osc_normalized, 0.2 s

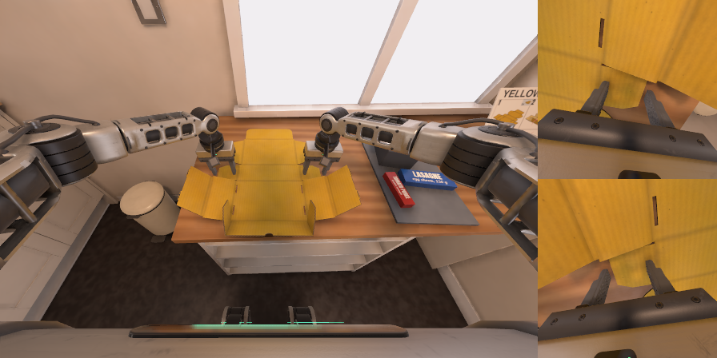R 537 -166 814, 0 5 -100, 0 100 5, 60. L 537 161 814, 0 -6 -100, 0 100 -6, 60. Base. Head 0 52. Camera 114 0 1307, 62 0 -79, 0 -100 0

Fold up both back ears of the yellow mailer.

[0.004, 0.062, 0.014, 0.000, 0.000, 0.000, -0.09, 0.006, -0.069, 0.018, 0.000, 0.000, 0.000, -0.09, 0.000, 0.000, 0.000, 0.000, 0.000]
